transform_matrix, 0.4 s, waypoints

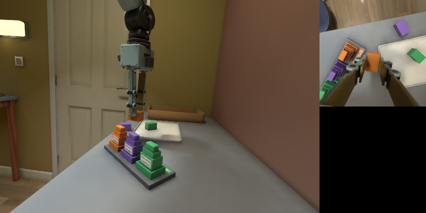R 792 112 140, 2 0 -100, 93 38 2, 34. Base. Camera 441 -385 252, 69 71 -15, 72 -69 8
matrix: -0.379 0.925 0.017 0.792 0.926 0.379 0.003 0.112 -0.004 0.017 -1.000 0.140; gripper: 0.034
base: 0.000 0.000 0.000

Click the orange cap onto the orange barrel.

matrix: -0.043 0.999 -0.001 0.714 0.999 0.043 0.003 0.078 0.003 -0.001 -1.000 0.162; gripper: 0.024
